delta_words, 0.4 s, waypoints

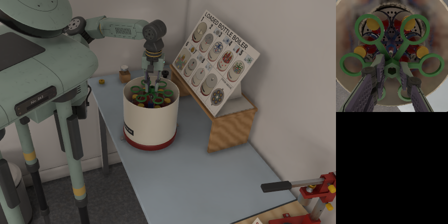R -17 810 1167, -1 100 -1, 99 1 -11, 23. Base. Camera 1810, 4 63 78, 100 -6 0

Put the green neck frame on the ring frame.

R left 2 down 23 away 8 tipaway 1 close 9 B501500500
